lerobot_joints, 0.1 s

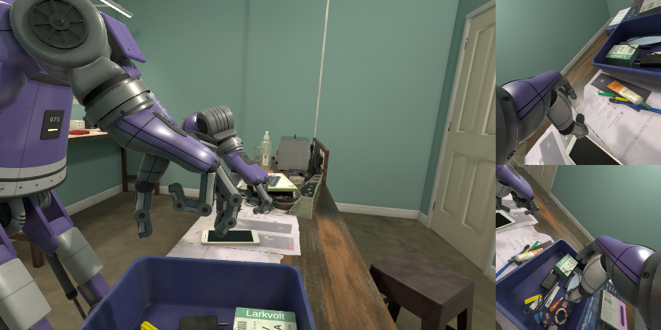R joints 47 62 -23 118 57 -68 17, 481 -265 192, 0 0 -100, 94 34 0, 72, tips 15 3 125, 24 91 126, 7 90 125, -10 40 66. L joints 56 17 -45 103 19 -79 28, 515 3 108, 0 -1 -100, -93 37 0, 22, tips 16 -21 107, 17 -72 108, 6 -44 74, -10 -40 66. Torso joints 454. Base. Camera 598 -549 329, -15 97 -20, 99 16 5
{"right_j1.pos": 47.0, "right_j2.pos": 61.9, "right_j3.pos": -23.5, "right_j4.pos": 118.1, "right_j5.pos": 57.5, "right_j6.pos": -68.5, "right_j7.pos": 17.4, "right_grip.pos": 75, "right_thumb_x.pos": 14.8, "right_thumb_y.pos": 3.2, "right_thumb_z.pos": 124.6, "right_index_x.pos": 23.7, "right_index_y.pos": 90.6, "right_index_z.pos": 125.6, "right_middle_x.pos": 6.6, "right_middle_y.pos": 90.4, "right_middle_z.pos": 125.1, "right_ring_x.pos": -9.9, "right_ring_y.pos": 39.9, "right_ring_z.pos": 66.1, "left_j1.pos": 55.9, "left_j2.pos": 16.6, "left_j3.pos": -45.0, "left_j4.pos": 102.6, "left_j5.pos": 19.0, "left_j6.pos": -79.4, "left_j7.pos": 28.0, "left_grip.pos": 23, "left_thumb_x.pos": 16.3, "left_thumb_y.pos": -20.9, "left_thumb_z.pos": 106.7, "left_index_x.pos": 16.6, "left_index_y.pos": -72.4, "left_index_z.pos": 107.7, "left_middle_x.pos": 6.1, "left_middle_y.pos": -43.6, "left_middle_z.pos": 74.1, "left_ring_x.pos": -10.2, "left_ring_y.pos": -40.3, "left_ring_z.pos": 65.7, "t1.pos": 454.2, "forward.pos": 0.0, "left.pos": 0.0, "turn_left.pos": 0.0}

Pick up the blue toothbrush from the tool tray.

{"right_j1.pos": 46.9, "right_j2.pos": 61.9, "right_j3.pos": -23.5, "right_j4.pos": 118.1, "right_j5.pos": 57.5, "right_j6.pos": -68.4, "right_j7.pos": 17.4, "right_grip.pos": 75, "right_thumb_x.pos": 14.7, "right_thumb_y.pos": 3.3, "right_thumb_z.pos": 124.6, "right_index_x.pos": 23.7, "right_index_y.pos": 90.5, "right_index_z.pos": 125.6, "right_middle_x.pos": 6.6, "right_middle_y.pos": 90.2, "right_middle_z.pos": 125.1, "right_ring_x.pos": -9.9, "right_ring_y.pos": 39.5, "right_ring_z.pos": 66.0, "left_j1.pos": 55.3, "left_j2.pos": 11.6, "left_j3.pos": -46.1, "left_j4.pos": 101.4, "left_j5.pos": 10.0, "left_j6.pos": -84.3, "left_j7.pos": 36.8, "left_grip.pos": 19, "left_thumb_x.pos": 16.8, "left_thumb_y.pos": -22.9, "left_thumb_z.pos": 106.1, "left_index_x.pos": 17.1, "left_index_y.pos": -70.8, "left_index_z.pos": 107.1, "left_middle_x.pos": 6.1, "left_middle_y.pos": -43.6, "left_middle_z.pos": 73.6, "left_ring_x.pos": -10.2, "left_ring_y.pos": -40.3, "left_ring_z.pos": 65.0, "t1.pos": 454.2, "forward.pos": 0.0, "left.pos": 0.2, "turn_left.pos": 0.0}
